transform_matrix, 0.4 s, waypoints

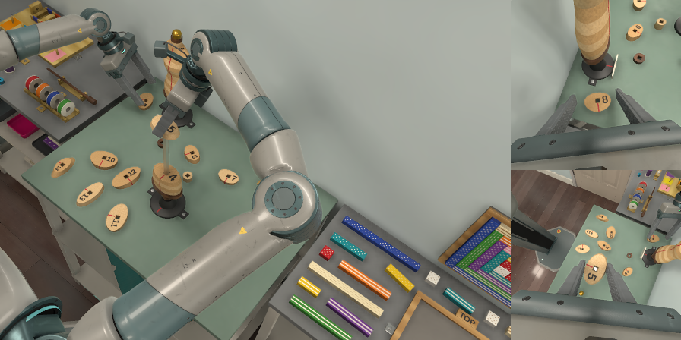R 560 10 347, -19 33 -92, 94 32 -8, 48. L 787 319 56, 20 -47 -86, -92 -40 0, 90. Base. Camera 51 -503 1199, 52 27 -81, 60 -79 13
right matrix: -0.273 0.943 -0.188 0.560 0.886 0.323 0.333 0.010 0.375 -0.075 -0.924 0.347; gripper: 0.048
left matrix: 0.343 -0.917 0.202 0.787 -0.786 -0.398 -0.473 0.319 0.515 0.003 -0.857 0.056; gripper: 0.090
base: 0.000 0.000 0.000

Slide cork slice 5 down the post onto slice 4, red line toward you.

right matrix: -0.272 0.944 -0.190 0.560 0.887 0.322 0.331 0.010 0.374 -0.078 -0.924 0.248; gripper: 0.042
